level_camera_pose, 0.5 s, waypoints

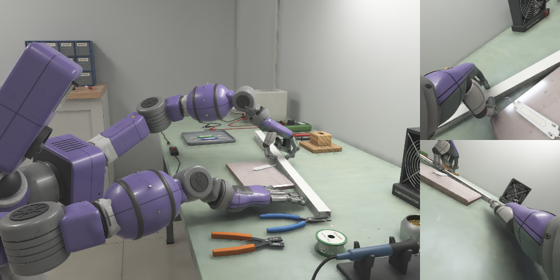R 121 395 743, 38 90 23, 88 -42 20, 26, tips 55 104 74, 26 140 101, 5 150 105, -18 144 97. L 217 335 1025, 5 99 -10, -100 4 -6, 13, tips 17 -27 107, 17 -65 109, 7 -45 62, -10 -43 56. Camera 1111, 0 25 97, 100 1 0
R530599436538590523588458520026t500500500i500500500m500500500r500500500 L554584506505599490400504494013t500500500i500500500m500500500r500500500

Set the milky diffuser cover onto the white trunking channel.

R530599436538590523588458520027i500503497 L554584506505599489400504495000t499490495i502511494
